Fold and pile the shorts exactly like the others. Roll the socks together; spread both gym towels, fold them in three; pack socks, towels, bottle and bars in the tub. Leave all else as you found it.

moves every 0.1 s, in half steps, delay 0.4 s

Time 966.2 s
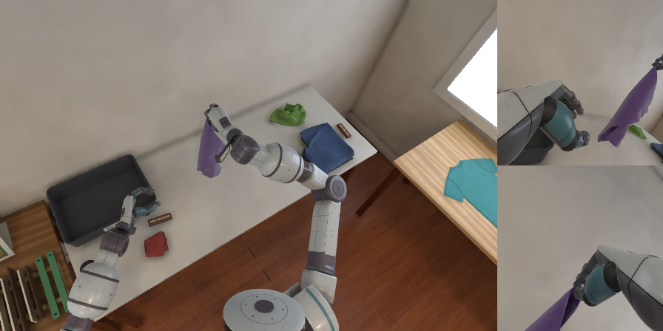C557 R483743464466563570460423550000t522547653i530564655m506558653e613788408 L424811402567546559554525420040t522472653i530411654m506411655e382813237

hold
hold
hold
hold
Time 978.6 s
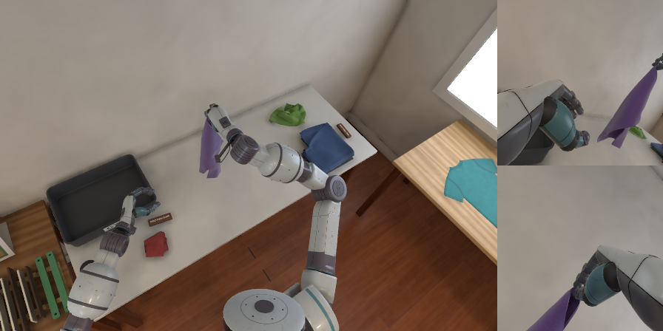C557 R483743464466563570460423550000t522547653i530564655m506558653e613788408 L424811402567546559554525420040t522472653i530411654m506411655e382813237

hold
hold
hold
hold
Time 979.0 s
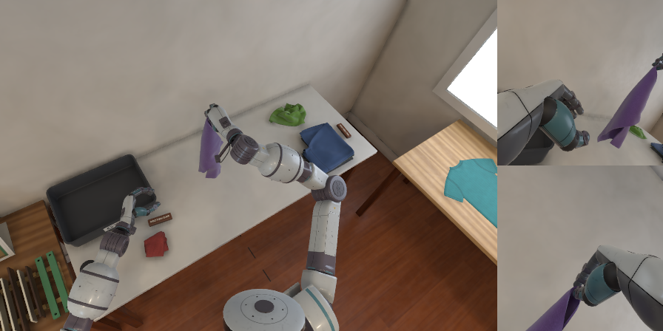C557 R483743464466563570460423550000t522547653i530564655m506558653e613788408 L424811402567546559554525420040t522472653i530411654m506411655e382813237

hold
hold
hold
hold
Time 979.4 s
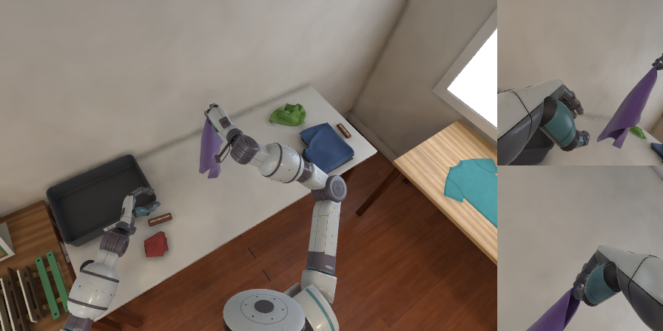C557 R483743464466563570460423550000t522547653i530564655m506558653e613788408 L424811402567546559554525420040t522472653i530411654m506411655e382813237

hold
hold
hold
R490500499497506510500 L502502501501494498500
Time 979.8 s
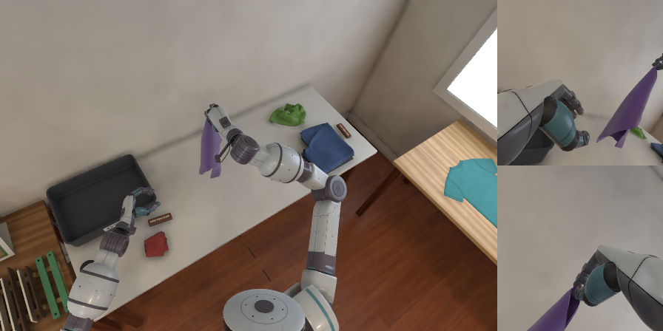C557 R483743464466563570460423550000t522547653i530564655m506558653e613788408 L424811402567546559554525420040t522472653i530411654m506411655e382813237

R480500502493514518500 L503504500500490497500
R472502502492518522500 L503506500498488496500
R472500502492518522500e459498505 L502506501500488494500e502504501
R475502502492518522500e456496505 L502504501500488494500
R477500502492518522500e456500505 L503502500498488496500
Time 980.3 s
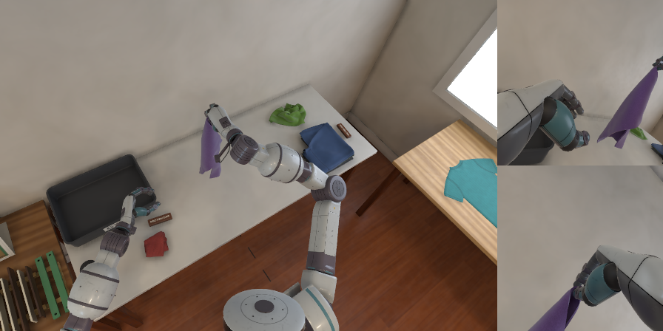C557 R482743464465563569463423552000t522547653i530564655m506558653e612788409 L425811402566545560555525421040t522472653i530411654m506411655e382813237

R475504502490518523500e454504505 L504504501500488497500
R473502501490518523500e451498502 L503504503500488497500
R475502502492518522500 L503506503500486494500
R475502502492518522500 L502504501500486494500
